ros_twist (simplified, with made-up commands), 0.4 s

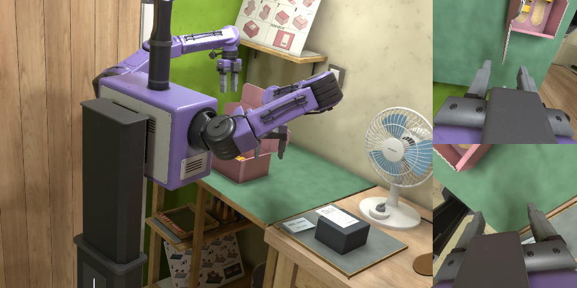R 458 -144 158, 6 3 -100, 78 -63 3, 76. L 649 215 271, -5 -14 -99, -99 15 3, 47. Base. Camera -941 -1040 864, 72 58 -38, 66 -75 10

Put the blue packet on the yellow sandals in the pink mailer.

right_twist: {linear: {x: -0.076, y: -0.151, z: -0.027}, angular: {x: -0.06, y: 0.01, z: 1.39}}
right_gripper: {position: 0.076}
left_twist: {linear: {x: 0.000, y: 0.000, z: 0.000}, angular: {x: 0.00, y: 0.00, z: 0.00}}
left_gripper: {position: 0.047}
cmd_vel: {linear: {x: 0.000, y: 0.000}, angular: {z: 0.000}}
